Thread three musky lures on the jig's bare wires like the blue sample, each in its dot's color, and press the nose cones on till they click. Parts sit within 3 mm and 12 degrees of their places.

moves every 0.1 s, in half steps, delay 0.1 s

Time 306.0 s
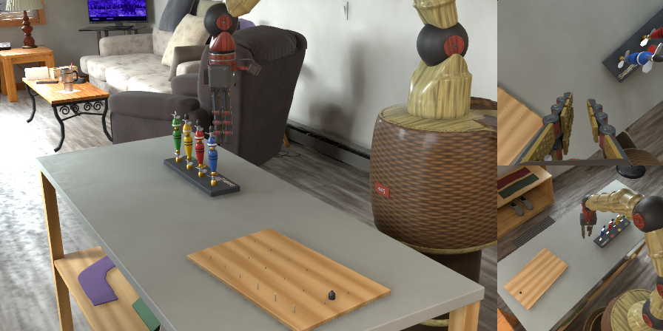C518 R483603634500600501518499598023e564470653

R543518405499472499500
R542520404499472499500
R543520405497472500500
R543520405497472500500
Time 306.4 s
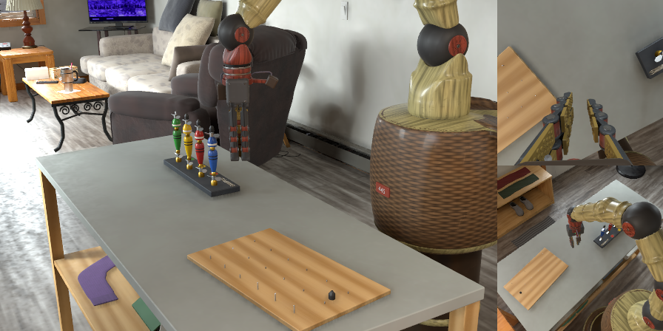C518 R492608613500600501498499600023e566471643

R545520406497474500500
R542520406499474499500
R542520406499472499500
R540520405497472500500
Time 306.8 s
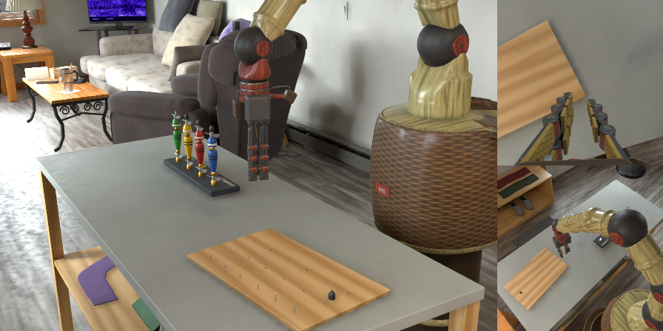C518 R501613592500600501478499597023e568474632

R542520406497474500500
R542520406497474500500
R542522406497472500500
R542522406497472500500
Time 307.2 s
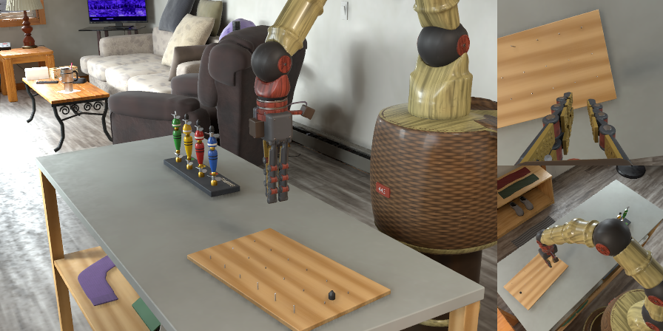C518 R510618571500600501458499591023e569478621

R540522408497474500500
R539522406497474500500
R542524406499472499500
R542524406499472499500
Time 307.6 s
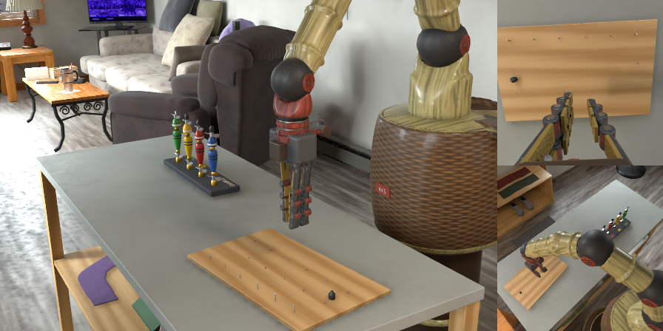C518 R519624550500600501441499580023e572485608

R542524409497472500500
R539526412497474500500
R536526418497476500500
R531526432497480500500
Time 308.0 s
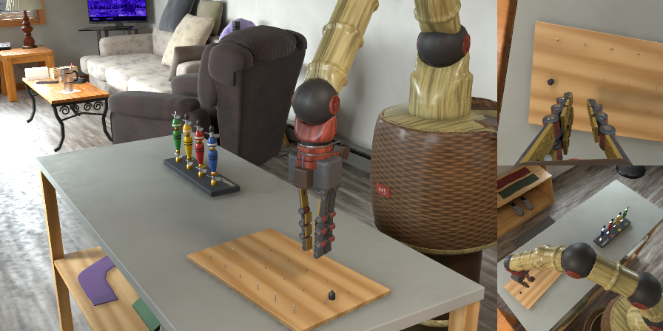C518 R528630529500600501425499566023e574494596

R525522446497484500500
R517516466497490500500
R508512483
R504506496
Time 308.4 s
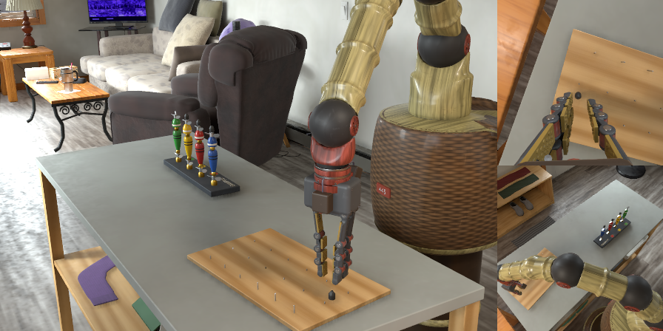C518 R533636516500600501418500557023e576502588

hold
hold
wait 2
R500496503
R497496506
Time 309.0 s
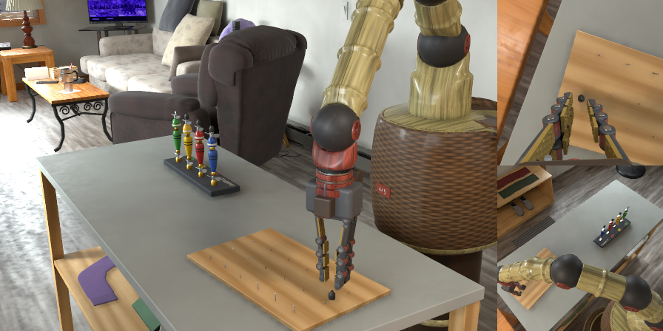C518 R534637515500600500418500557023e576503587

hold
hold
hold
R501516504
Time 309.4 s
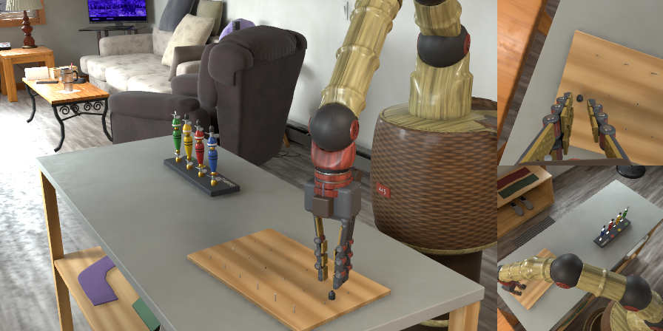C518 R533637516500600500418500557023e576503587

R501534504
R501538504
R500526500
R501512504
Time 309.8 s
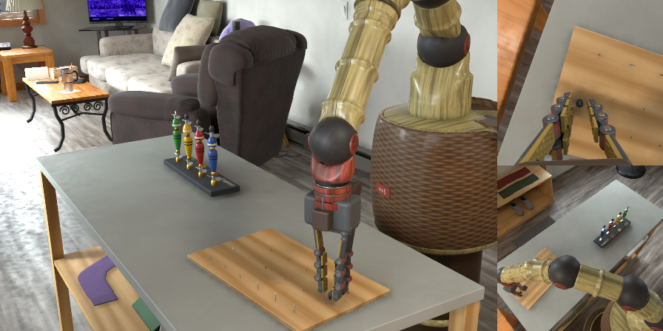C518 R533644516500600500418500557023e575507586

hold
R501494501
R501496501500500500477
hold
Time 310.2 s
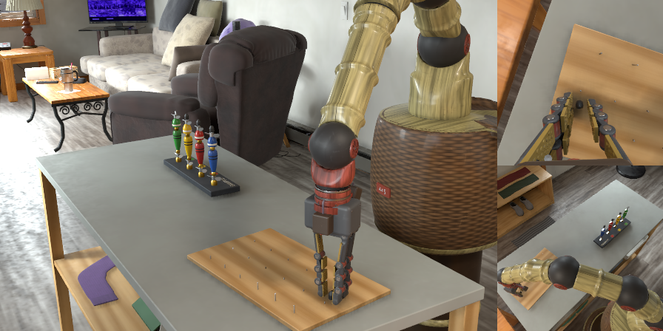C518 R533645516500600500418500557023e575508585

hold
hold
hold
hold
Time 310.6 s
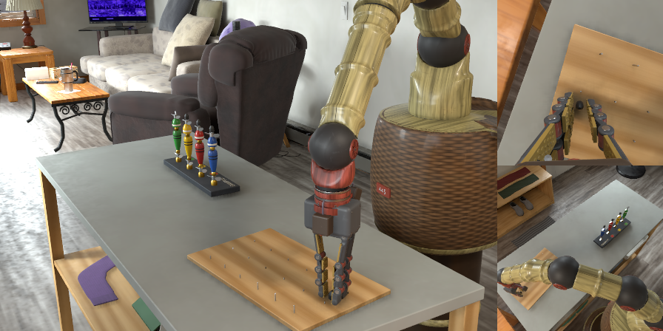C518 R533645516500600500418500557017e575509585

hold
hold
hold
hold
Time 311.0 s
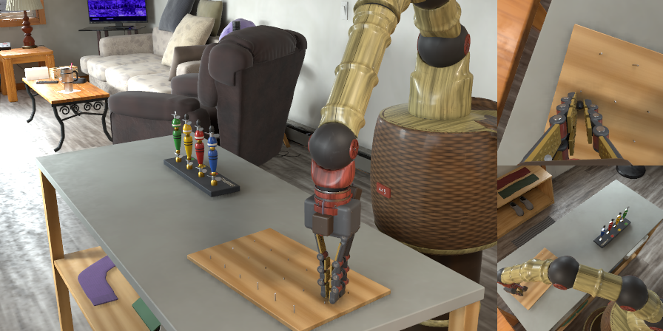C518 R533645516500600500418500557010e575509585

R501472504500502500500
R499446507500506500500
R493422518499512501500
R488412538500518500500
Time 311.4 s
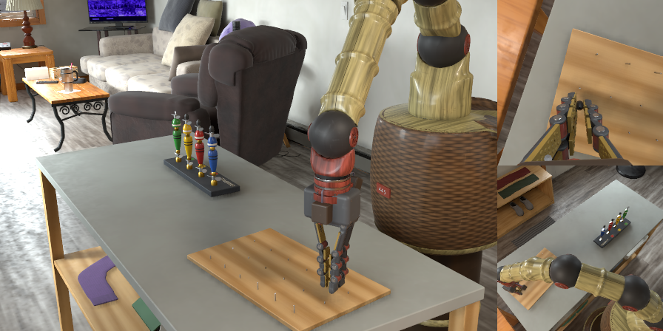C518 R533638516500600500419500559010e575505587

R478412557501522499500
R469424571501524499500
R465438584501526499500
R461446591501526499500
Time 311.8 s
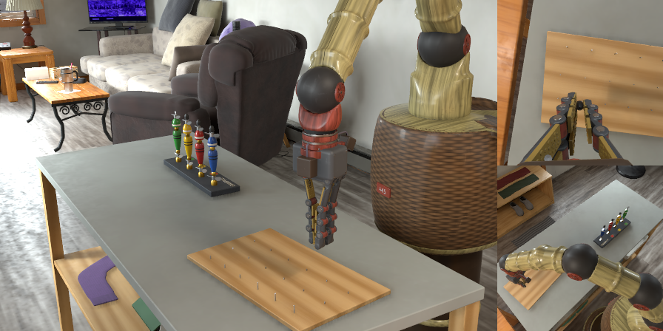C518 R527621529500600499430501572010e576491597

R460454595503524500500
R461460596503524500500
R461464599503524500500
R458468599503524500500
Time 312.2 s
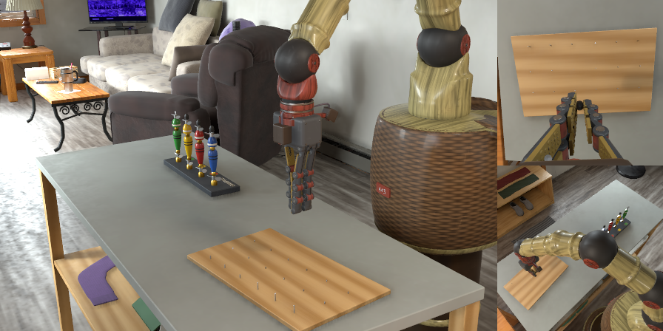C518 R519612549500600499445501583010e575481610

R457472601501524499500
R457474601501526499500
R458476602501526501500
R458478602501524501500
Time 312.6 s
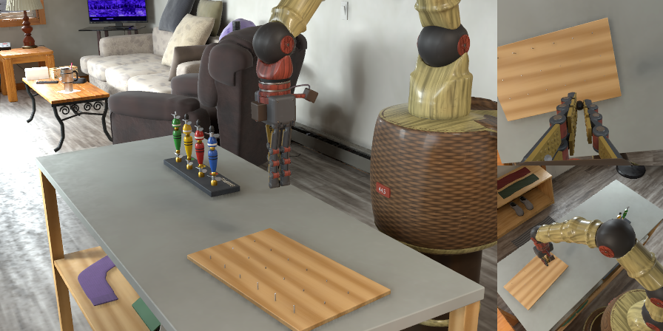C518 R509607570500600499461501592010e573474623

R458482602503524500500
R457482604503524500500
R455484602501524501500
R457486604501524501500
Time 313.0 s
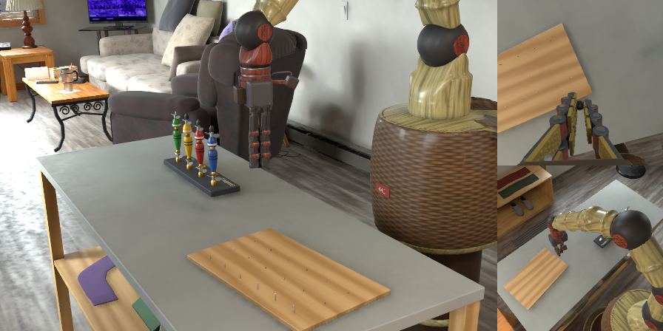C518 R500603592500600499479501598010e571470634

R458488602503524500500
R458486602503524500500
R457488604501524501500
R457488604500524500500
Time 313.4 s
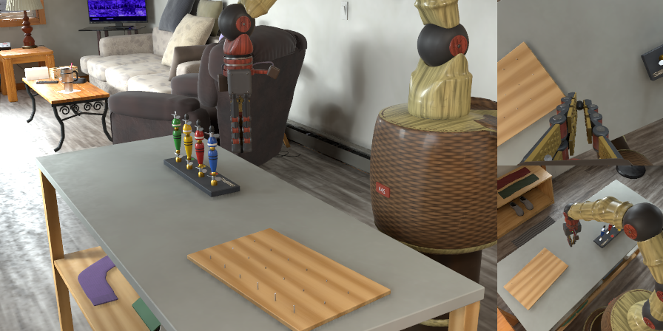C518 R491601613500600500497500600010e568469644

R458490602500524500500
R457490601503526500500
R457490601503526500500
R458490602501524501500
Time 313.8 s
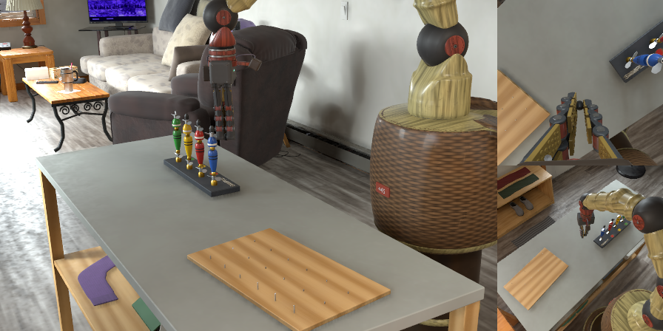C518 R481599635501600499516501599010e564469653

R458492602501524501500
R458490602501524501500
R458490599501524501500
R458492599503524500500
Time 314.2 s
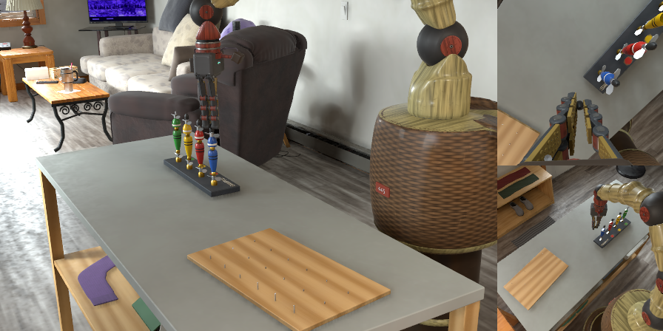C518 R472598657500600499533501594010e560471662

R458492599503524500500
R458494599501524501500
R460492598501524501500
R461492599501524501500
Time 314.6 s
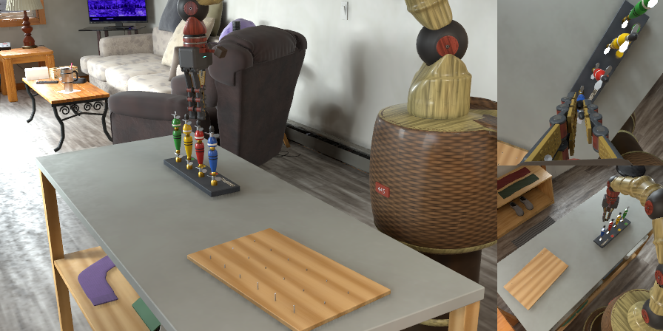C518 R462597679501600499550501587010e553475672

R460494598501524501500
R460496598501524501500
R460496598501524501500
R460496598501524501500
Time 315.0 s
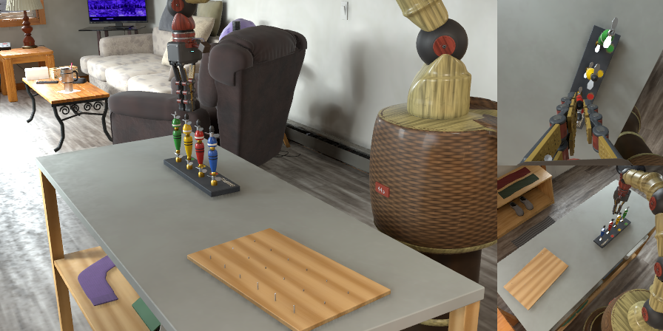C518 R453596701501600499565500576010e546481682

R461498594501524501500
R464502588503522503500
R471506575504518501500
R478506560501514501500
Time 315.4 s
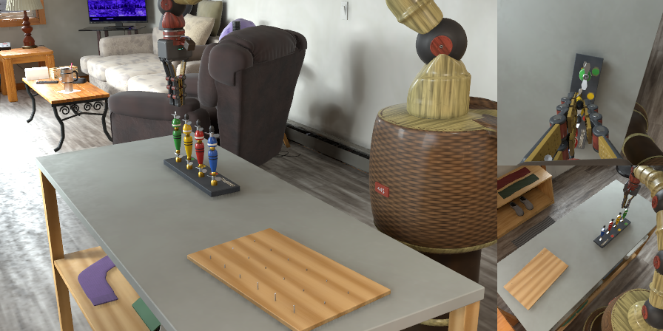C518 R444597721500600499577500564010e539491692

R486508537501508501500
R493508521501504501500
R501506507
R503500500
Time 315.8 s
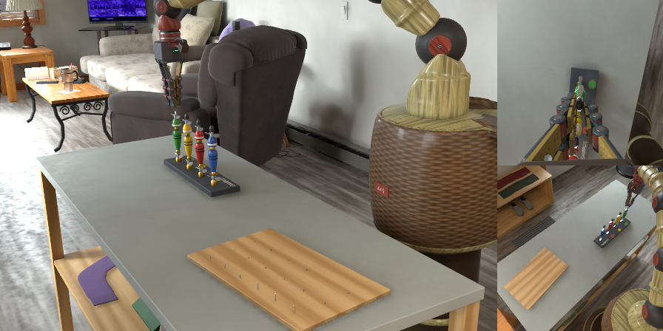C518 R440600729500600500580500559010e536497697

hold
hold
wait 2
R504496496
R506494494
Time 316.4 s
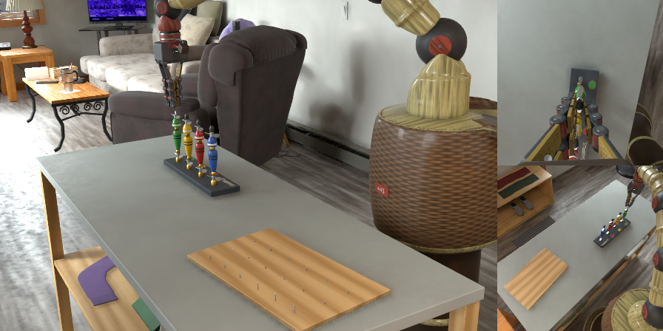C518 R440600729500600500580500560010e535498697

hold
hold
hold
hold
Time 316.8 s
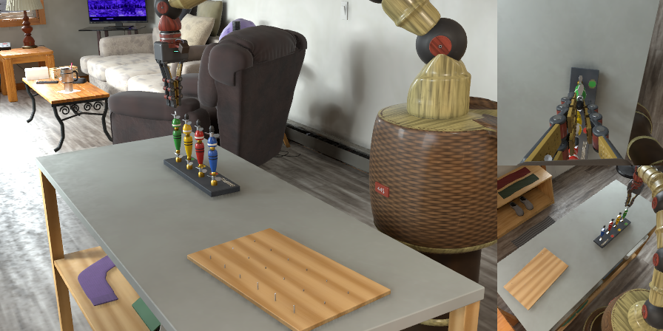C518 R441600728500600500580500560010e536497697

R504500499
R504504499
R504508499
R503508500
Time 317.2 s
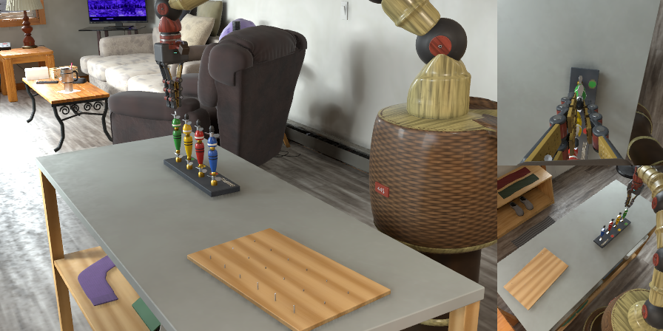C518 R441601728500600500580500560010e536497697

R503508500
R504508499
R504506499
R504496499
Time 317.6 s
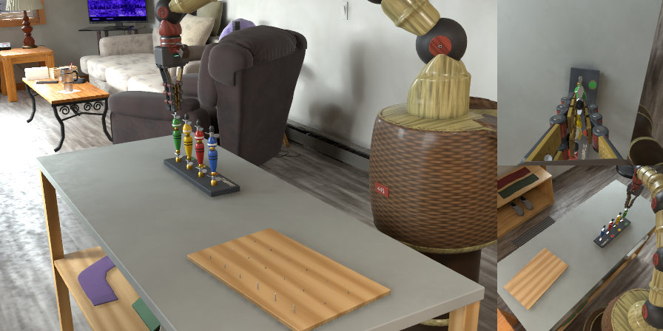C518 R441603728500600500580500560010e535499697

hold
hold
hold
hold
hold
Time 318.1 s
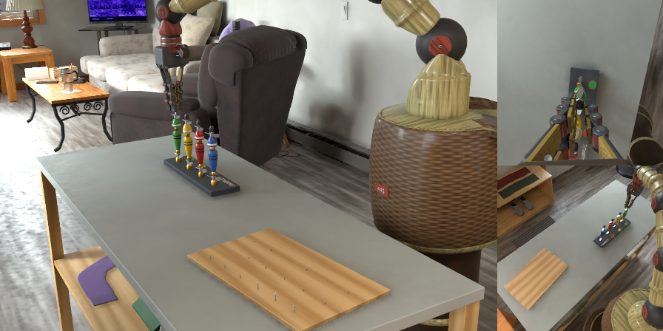C518 R441603728500600500580500560010e535498697

hold
R501498499
R501500499
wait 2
R504504499
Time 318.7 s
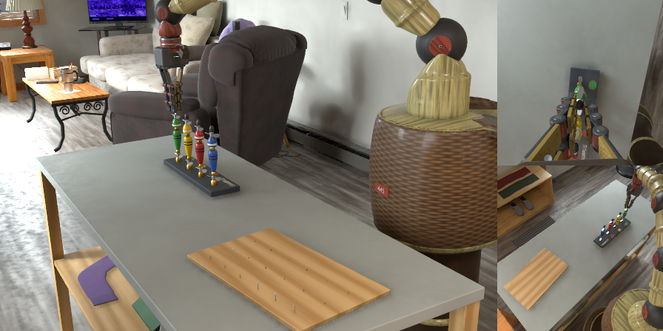C518 R441603728500600500580500560010e535499697

R504512499
R504514499
R504514499
R503516500
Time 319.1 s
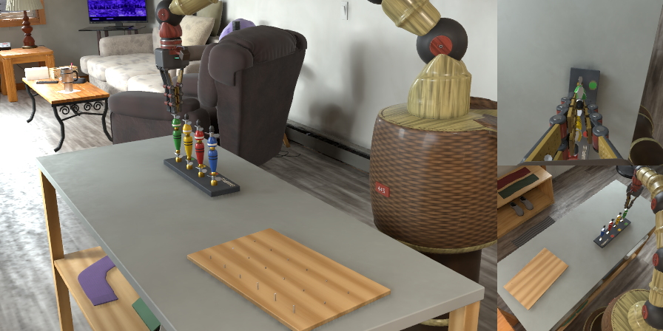C518 R441604728500600500580500560010e535499697

R503518500
hold
hold
R504504499
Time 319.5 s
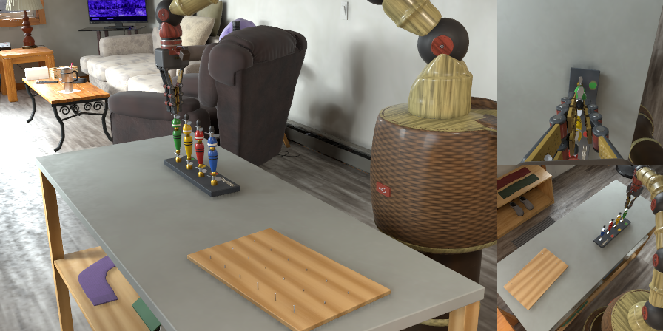C518 R441604728500600500580500560010e534500698

R504492499
R504488499
hold
hold
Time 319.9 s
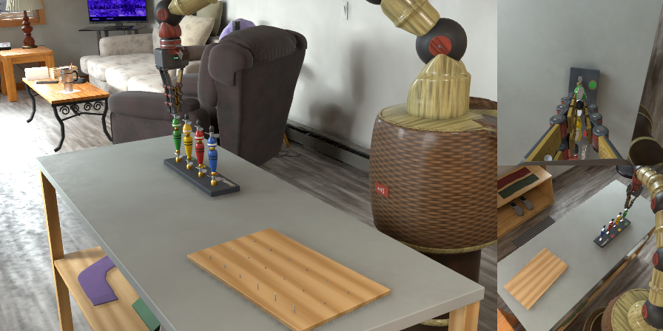C518 R441604728501600500580500560010e535499697

R504492499
R504496499500500500513
hold
hold
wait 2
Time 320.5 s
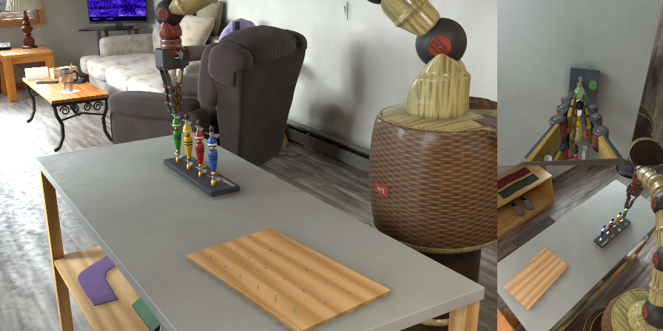C518 R441604728500600500580500560010e535499697

hold
hold
hold
hold
hold
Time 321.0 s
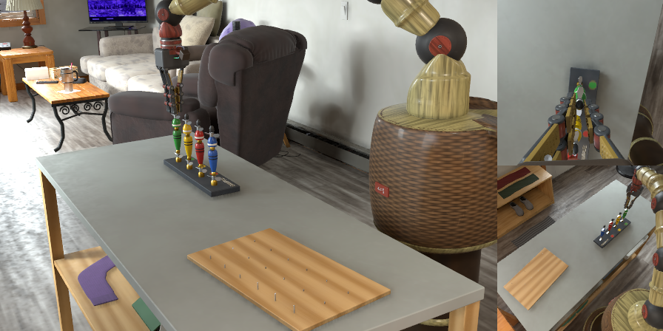C518 R441604728500600500580500560016e535499697

R501496499
hold
hold
hold
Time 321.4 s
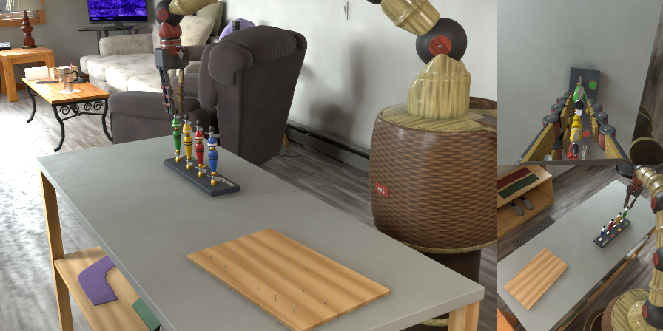C518 R441604728500600500580500560023e535499697

R504476499500500500537
R501456499
R489436492
R474430483
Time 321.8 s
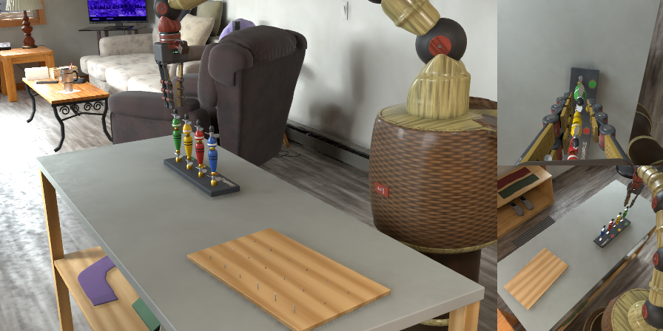C518 R440599728500600500580500560023e535497697

R452434472
R436450462
R430464459
R438474464
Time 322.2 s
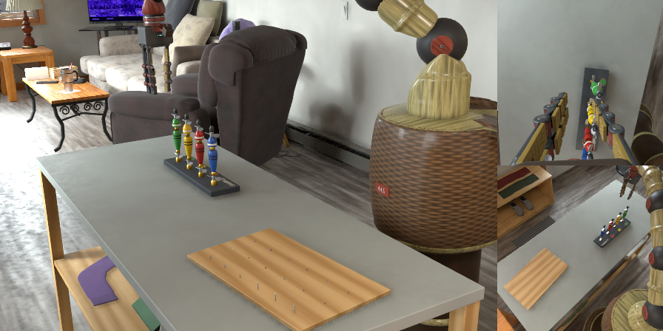C518 R428586722501600500580500560044e530502694

R456482471
R473486479
R491490489
hold
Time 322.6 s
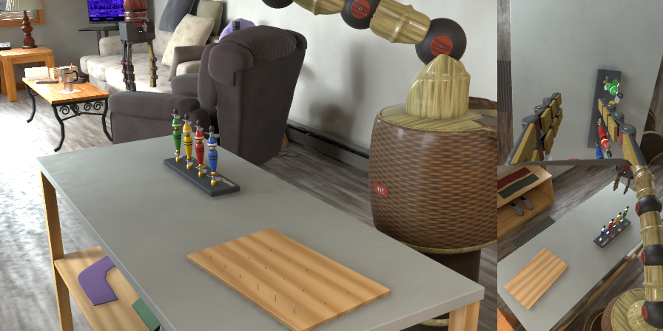C518 R418583716501600500580500560060e521517692

hold
hold
hold
hold
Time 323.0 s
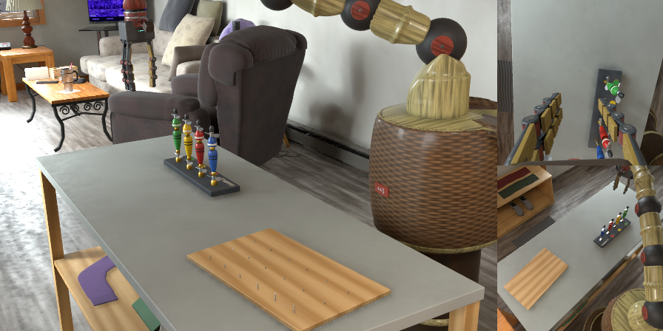C518 R418583716500600500580500560060e521519692

hold
R511498497
R514498497
hold
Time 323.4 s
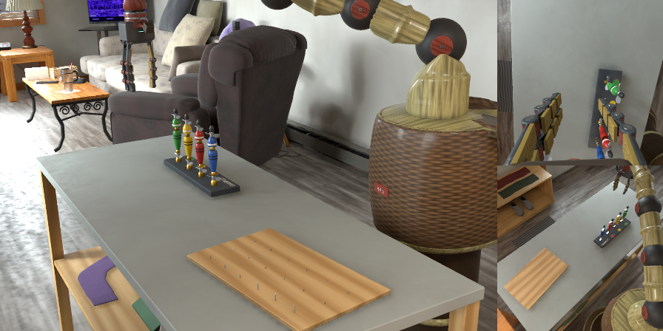C518 R419583716501600500580500560060e521518692

hold
hold
hold
hold
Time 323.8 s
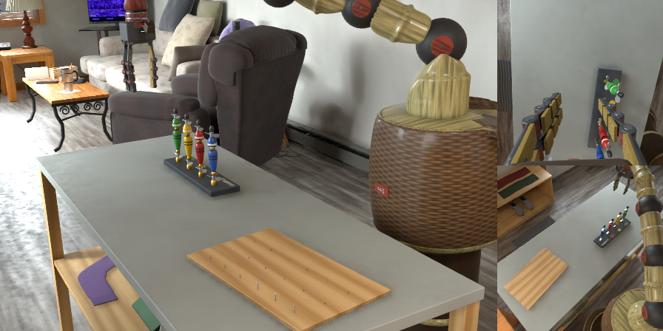C518 R419583716501600500580500560060e522517692

hold
hold
hold
hold
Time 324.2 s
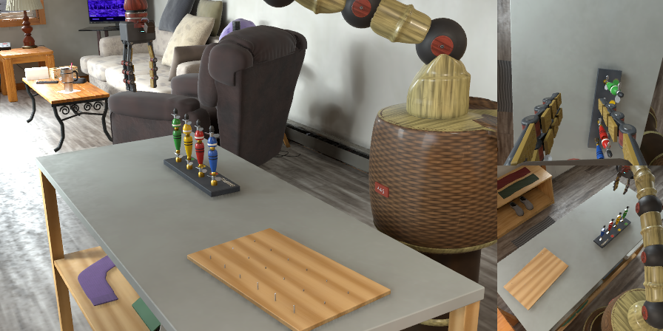C518 R419583716500600500580500560060e522517692

hold
hold
hold
hold
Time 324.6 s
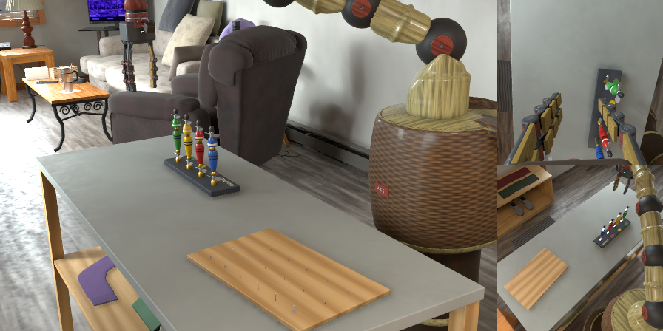C518 R419583716501600500580500560060e522517692

done
